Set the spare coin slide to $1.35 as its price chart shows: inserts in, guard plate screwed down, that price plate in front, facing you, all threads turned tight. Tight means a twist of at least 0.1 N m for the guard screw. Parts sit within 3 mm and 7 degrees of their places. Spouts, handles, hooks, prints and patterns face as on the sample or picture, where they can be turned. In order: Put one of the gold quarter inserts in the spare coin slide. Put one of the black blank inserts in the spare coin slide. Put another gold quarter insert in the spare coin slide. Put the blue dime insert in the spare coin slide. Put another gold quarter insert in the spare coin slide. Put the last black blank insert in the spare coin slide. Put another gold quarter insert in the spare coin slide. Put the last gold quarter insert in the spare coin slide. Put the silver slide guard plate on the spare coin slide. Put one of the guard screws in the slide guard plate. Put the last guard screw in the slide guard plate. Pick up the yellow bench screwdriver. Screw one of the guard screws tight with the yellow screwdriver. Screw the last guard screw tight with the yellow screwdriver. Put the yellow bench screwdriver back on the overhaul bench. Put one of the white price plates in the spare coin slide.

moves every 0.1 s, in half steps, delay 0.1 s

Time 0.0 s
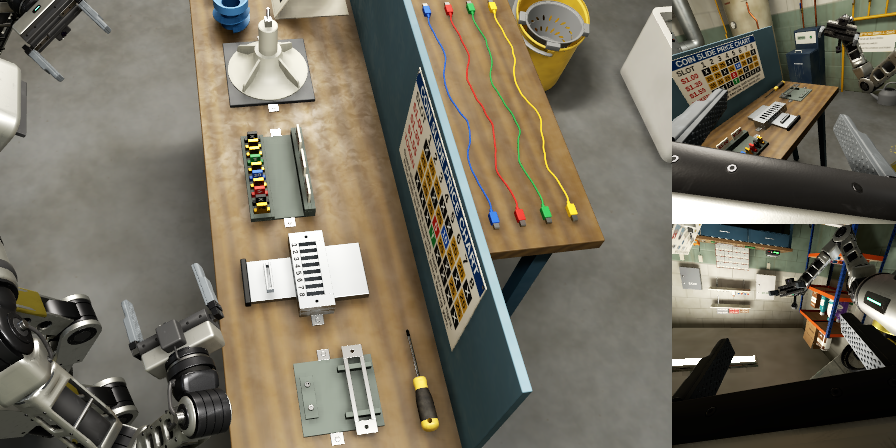C558 R458756382460507591414533460110e443815332 L410749491572507431435540435110e332803509

hold
R500494500 L500494500
R500480500e500482500 L500480500e500482500
R500464500e500464500 L500464500e500464500
R500452500e501454498 L500452500e500452503
R500452500e504454498 L500452500e502452504
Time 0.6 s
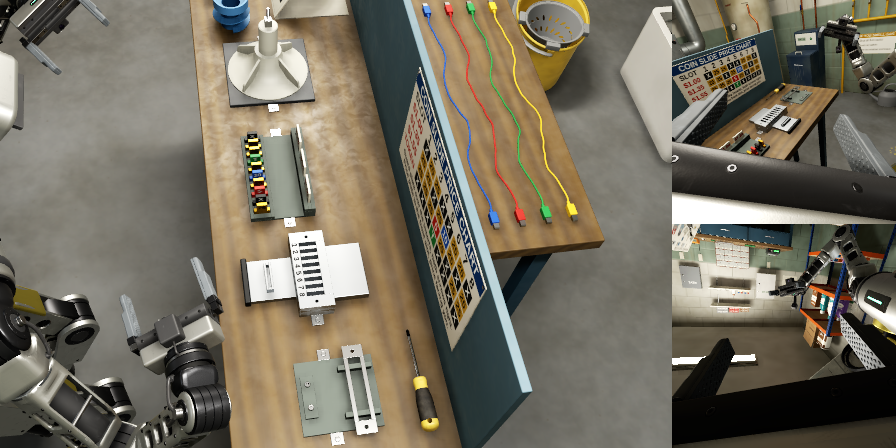C558 R458751382460507591414533460110e443810331 L410743491572507431435540435110e332799509

R500454500e503456500 L500454500e500454503
R500460500e499460502 L500460500e498460499
R500472500e490466503 L500472500e499468492
R500488500
hold
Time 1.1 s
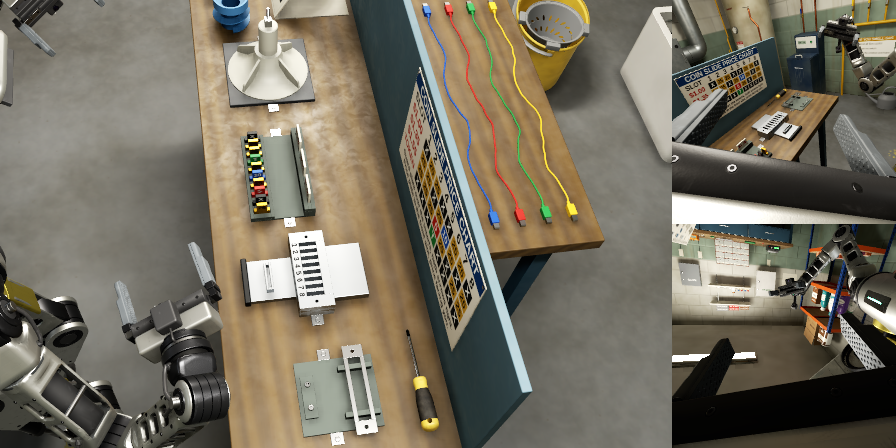C558 R458740382460507591414533460110e443799331 L410733491572507431435540436110e332788509

hold
hold
hold
B502500498
R500500500 B510500490
B524499476
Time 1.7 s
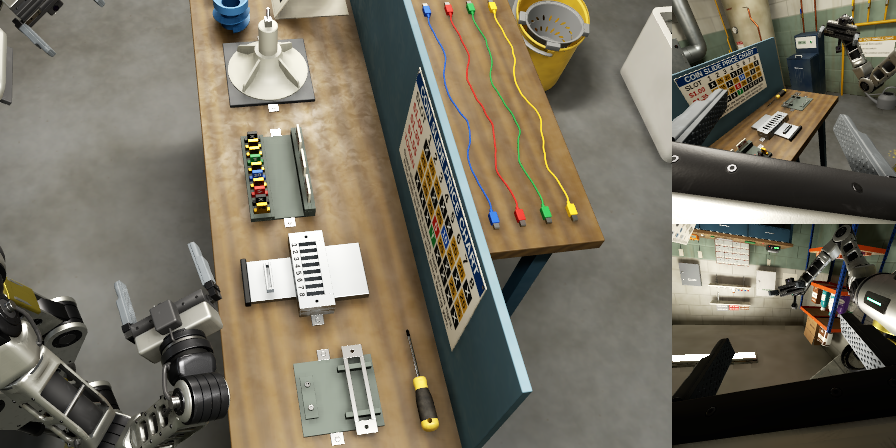C558 R458741382460507592414533460110e443799331 L410733491572507431435540436110e333788509

R504502501 B539499461
L507502501 B551498449
R503502500 L506500499 B558497442
B560497440
B557497442
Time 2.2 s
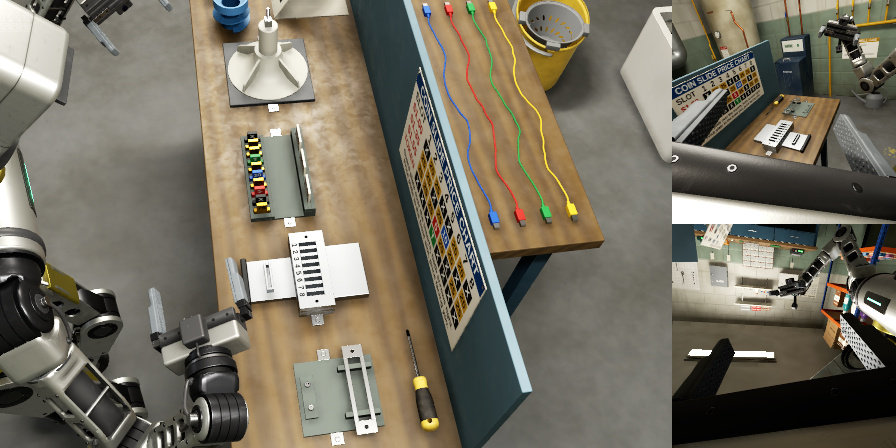C558 R473741377474507596409533474110e451799329 L443733492561507421426540446110e369788521

B551497448
B540498459
B527499473
L494498501 B511500488
R496496502 L493498502
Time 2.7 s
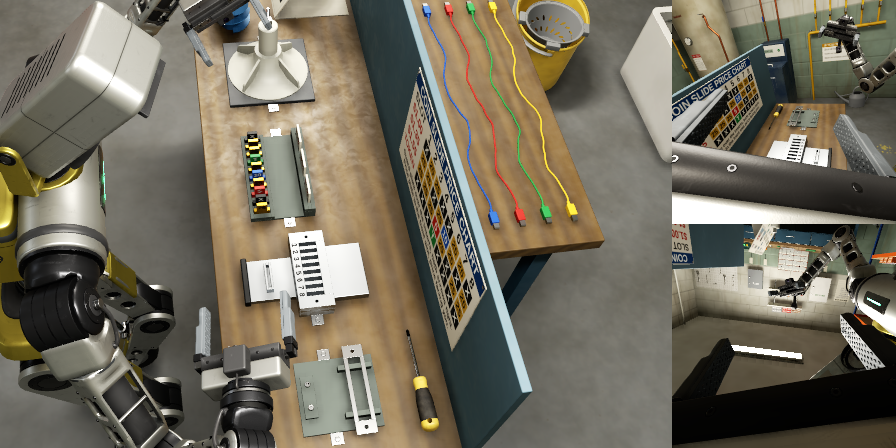C558 R491741368491507599406533489110e461799325 L481734487546507412417539460110e412788529

hold
hold
R503502500
hold
hold
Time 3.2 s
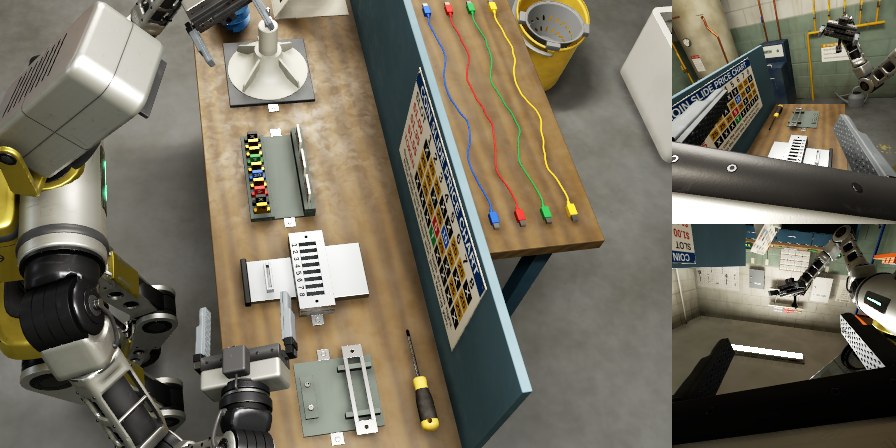C558 R491741368492507599406533490110e461799325 L480733487546507412417540460110e413788529

hold
L505526494509500507460
L507552488519500515460
L508570483526500518460
L511578483530502521463
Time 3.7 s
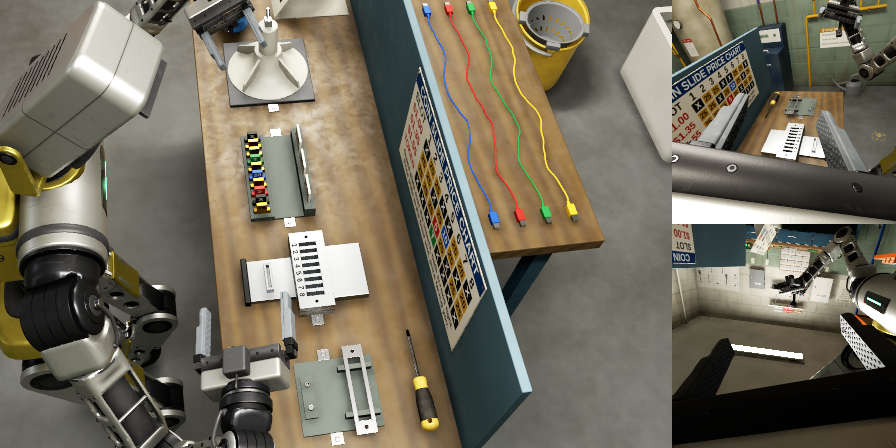C558 R491741368492507599406533490110e461799325 L482740485546518413415537463070e411787530

L512582481531502522500
L511582483531500522500
L508582483530500524500
L510580485530500524500
L511580483531500522500
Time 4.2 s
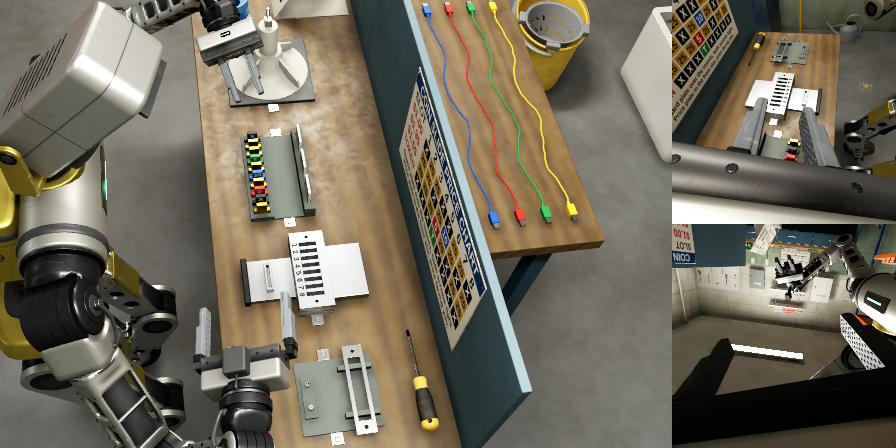C558 R491741368492507599406533490110e461799325 L484762480537550422408528474034e409781534

L510580485531500522500
L508578486531500522500
L508578486531500522500
L510578485531500522500
L510578485530500524500
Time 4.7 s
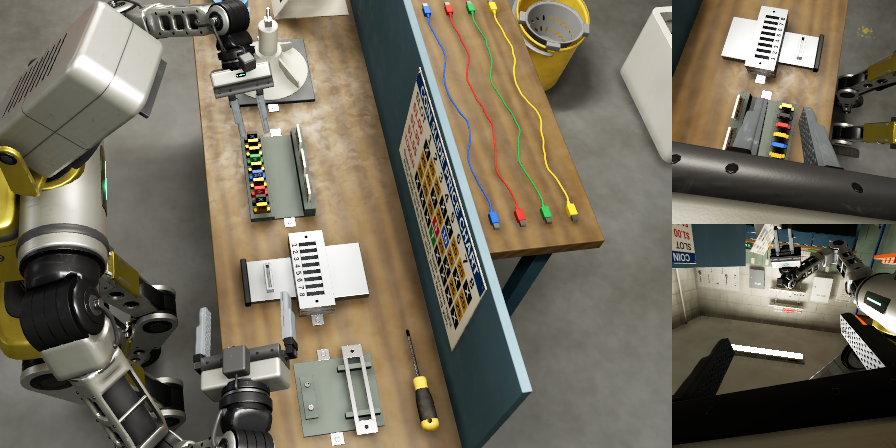C558 R491741368492507599406533490110e461799325 L487784476524576440403515480034e415775536

L508576486530500524500
L506572487530502521500
L505556491523502516500
L503538492517500511500
L502520497
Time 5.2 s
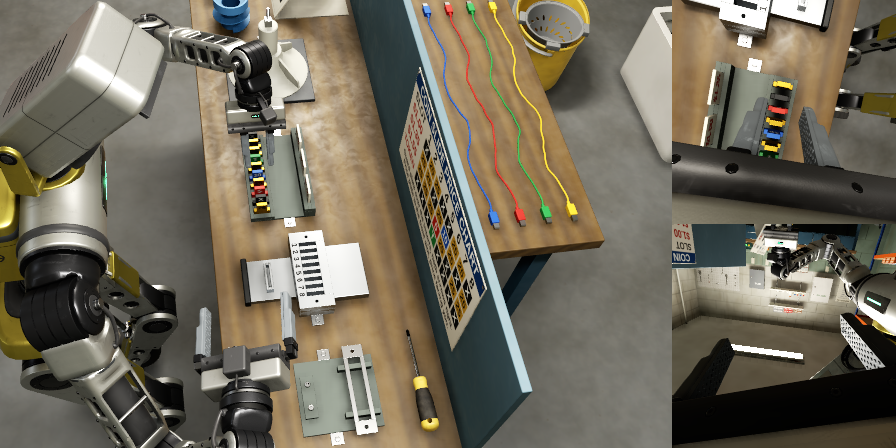C558 R491741368492507599406533490110e461799325 L489802473508592461401501483034e428779531

L501506498503500502500
hold
hold
hold
hold
L501524493
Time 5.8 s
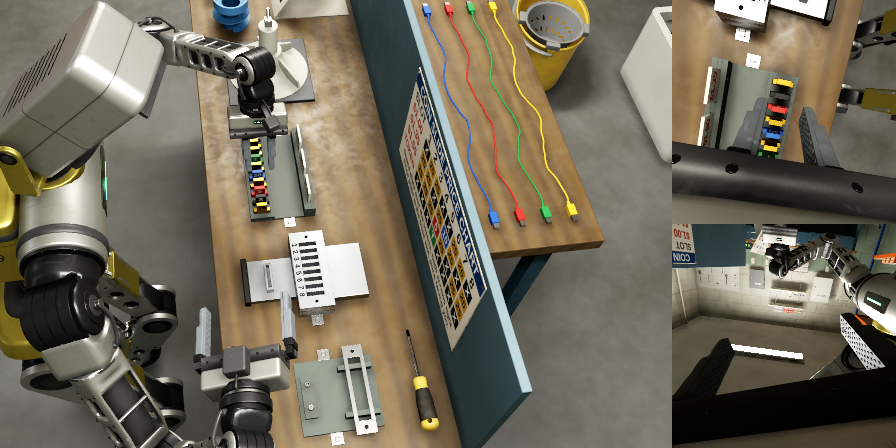C558 R491741368492507599406533490110e461799325 L489803473506593463402500483034e430780530

L502548484
L502562478
L503564477e489532481
L505566478
L505564478
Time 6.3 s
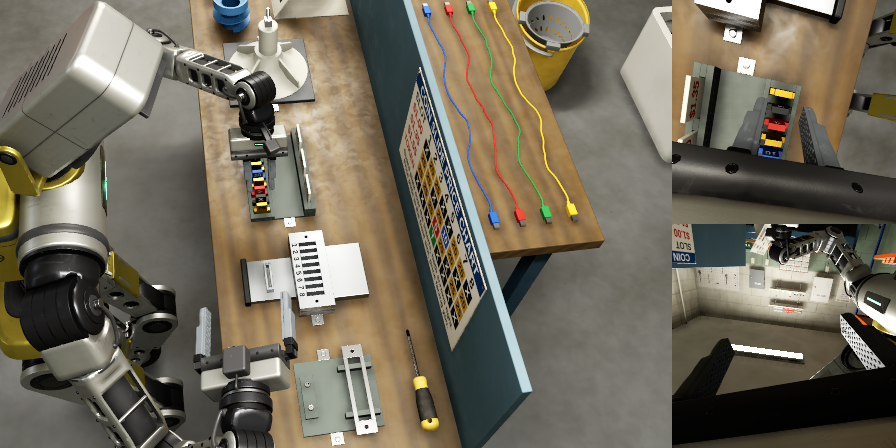C558 R491741368492507599406533490110e461799325 L490817468506593463401500483034e429785527

L501552483
L500536487
L502518494500498500500
hold
hold
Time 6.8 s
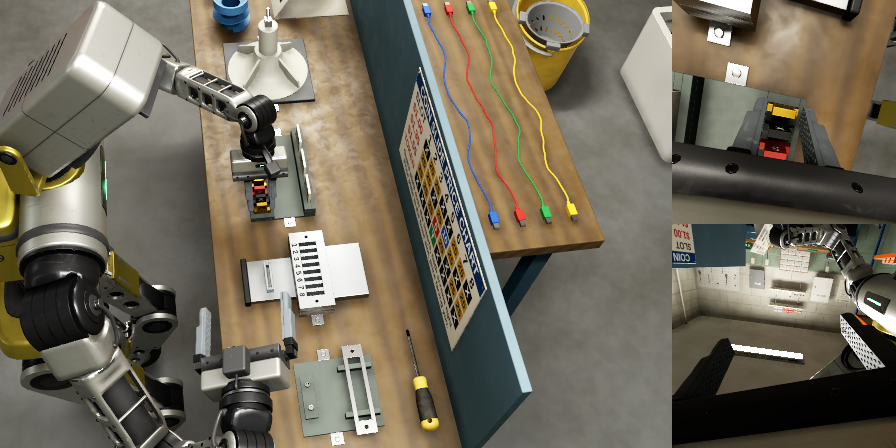C558 R491741368492507599406533490110e461799325 L490827465506593463402500482034e427789524

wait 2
L500498500500500500466
hold
L500500500
hold
L500494500
L500466500
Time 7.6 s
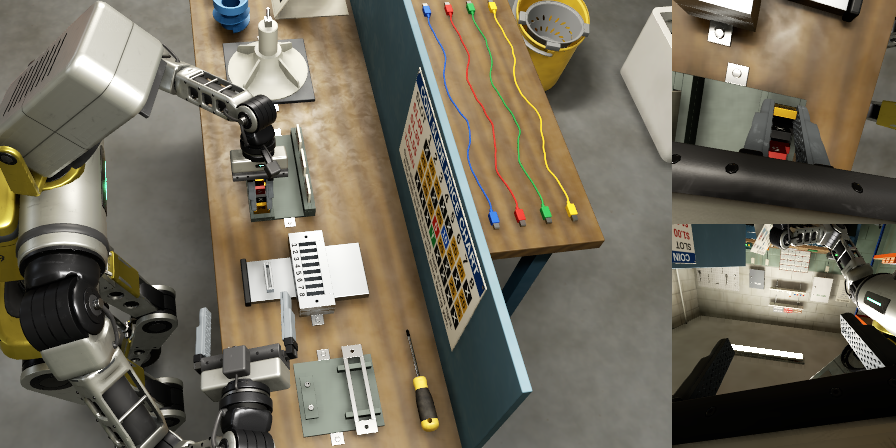C558 R491741368492507599406533490110e461799325 L490827465506593463402500482022e427789524

L504438495
L515434474502500501500
L532448446505500504500
L547472425506500505500
L554490412508500506500
